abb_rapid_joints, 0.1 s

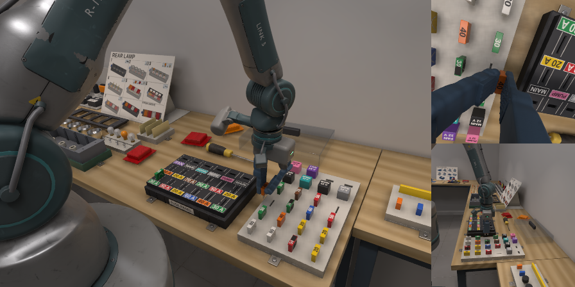R joints 37 40 120 11 22 -26, 403 -260 43, 3 7 -100, 37 93 8, 7. Torso joints 287. Base. Camera -175 -318 504, 84 24 -49, 23 -97 -9
MoveAbsJ [37.1,39.6,120.2,11.3,21.6,-25.8], vmax, fine, tool0;
g_MoveTo 7.4;
Set_torso [287.4];
Set_base [0.0,0.0,0.0];

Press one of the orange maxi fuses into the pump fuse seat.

MoveAbsJ [31.2,37.3,122.6,12.0,21.2,-20.7], vmax, fine, tool0;
g_MoveTo 0.0;
